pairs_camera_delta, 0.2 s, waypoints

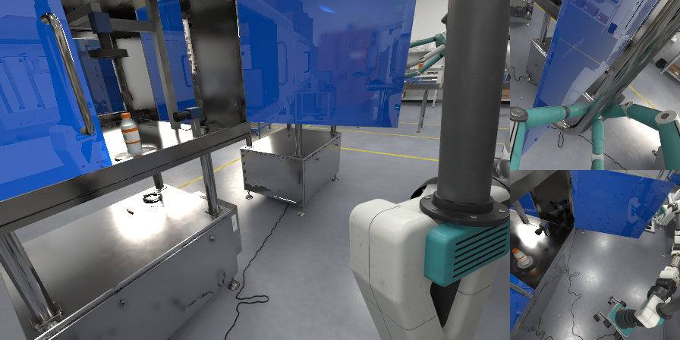R 461 -326 835, -81 40 43, 27 -39 88, 15, tips 0 -17 199, 10 9 198, -7 9 197. Base. Camera 771, -7 -92 -38

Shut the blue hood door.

position x=-29 y=+24 z=-53 rotation rx=+0.0 ry=+0.0 rz=+0.1 grip=-15 thumb thumb_x=+0 thumb_y=+16 thumb_z=-5 index index_x=-10 index_y=-14 index_z=-5 middle middle_x=+6 middle_y=-14 middle_z=-4 | base forward=+0 left=+0 turn_left=+0.0
